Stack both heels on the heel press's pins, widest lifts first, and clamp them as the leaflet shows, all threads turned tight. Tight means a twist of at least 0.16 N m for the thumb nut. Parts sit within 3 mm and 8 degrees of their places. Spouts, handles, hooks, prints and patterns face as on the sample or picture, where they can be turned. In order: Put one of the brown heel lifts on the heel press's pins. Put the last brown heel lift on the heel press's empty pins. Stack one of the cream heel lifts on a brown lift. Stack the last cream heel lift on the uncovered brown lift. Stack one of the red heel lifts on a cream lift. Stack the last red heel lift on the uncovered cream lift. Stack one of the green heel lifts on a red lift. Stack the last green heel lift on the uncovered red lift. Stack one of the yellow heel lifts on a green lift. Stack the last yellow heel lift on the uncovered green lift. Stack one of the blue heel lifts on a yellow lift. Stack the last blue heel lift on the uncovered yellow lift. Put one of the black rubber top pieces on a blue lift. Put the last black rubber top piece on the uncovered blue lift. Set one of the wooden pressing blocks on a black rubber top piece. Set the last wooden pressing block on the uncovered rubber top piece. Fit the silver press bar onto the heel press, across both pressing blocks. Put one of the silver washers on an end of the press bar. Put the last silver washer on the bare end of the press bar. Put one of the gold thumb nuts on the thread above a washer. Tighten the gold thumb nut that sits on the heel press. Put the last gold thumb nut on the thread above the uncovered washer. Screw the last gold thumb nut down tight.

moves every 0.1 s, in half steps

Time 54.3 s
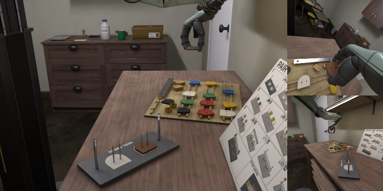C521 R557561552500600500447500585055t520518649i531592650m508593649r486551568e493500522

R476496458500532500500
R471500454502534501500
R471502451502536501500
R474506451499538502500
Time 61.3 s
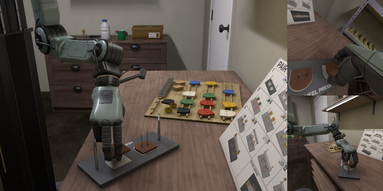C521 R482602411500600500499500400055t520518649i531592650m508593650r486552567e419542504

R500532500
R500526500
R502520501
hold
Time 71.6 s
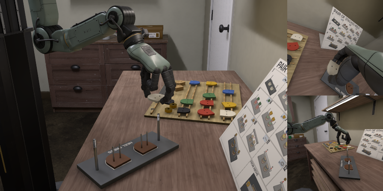C521 R510579448500600501573500431051t520520649i530590650m508591650r487551567e415543511

R455506405499514502500
R459520416497512500500
R467534431497510500500
R480546453499508502500
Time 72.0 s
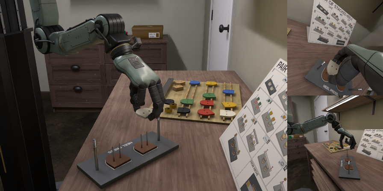C521 R502584430500600501567500425051t520520649i530590650m508591650r487551567e417542508

R488552471499506502500
R493542486
R497526497
R500514500498500499500
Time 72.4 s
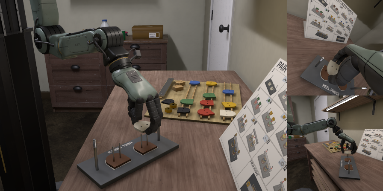C521 R501592428500600500565501424051t520520649i530590650m508591650r487551567e417542507

R500508500
R500504500
hold
hold
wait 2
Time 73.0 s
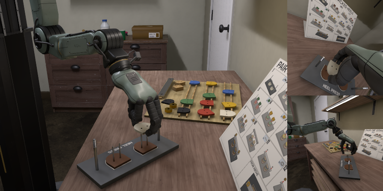C521 R501593427500600500565500424051t520520649i530590650m508591650r487551567e417542507

R500504500
R498510499
R498512499
R500512500
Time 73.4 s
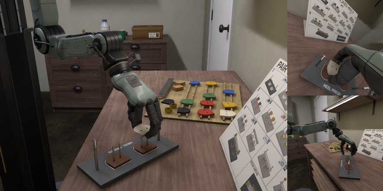C521 R501595427500600500565500424051t520520649i530590650m508591650r487551567e416542507

R500514500
R499518502
R500524500
R500530500
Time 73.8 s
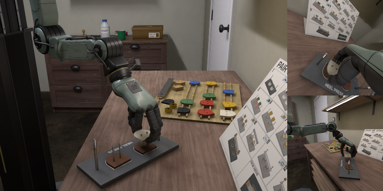C521 R501600427500600500565500424051t520520649i530590650m508591650r487551567e416542508

R500532500
R499532502
R500526500
R500518500
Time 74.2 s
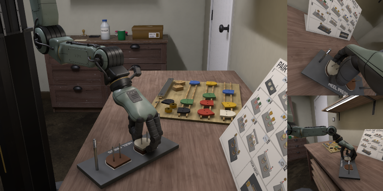C521 R501606427500600500565500424051t520521649i530590650m508591650r487551567e417542507

hold
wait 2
Rt500505500i500497500m500498500
Rt500499500i500499500m500499500
Ri500501500m500501500
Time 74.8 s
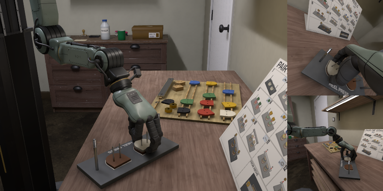C521 R501607427500600500565500424053t519519649i531591650m508591650r487551567e417542507

hold
Rt500499500i500501500m500501500
Ri500501500m500502500
Rt500495500i500506500m500505500r500500501
Rm500505500r500498506
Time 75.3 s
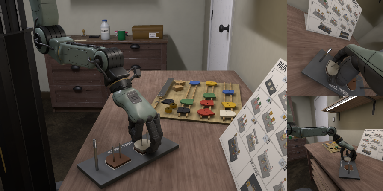C521 R501607427500600500565500424057t519517649i531594650m508594650r486551567e417542507

Rt500497500r500499506
Rr500499506
R500494500r500499506
R500482500r500499506
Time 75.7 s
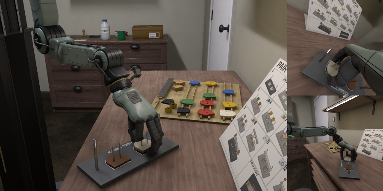C521 R501606427500600500565500424064t519514649i531598650m509598650r487550575e416542507

R506472505500498500500r500499504
R518468513500494500500
R536468523500490500500
R556472536500484500500
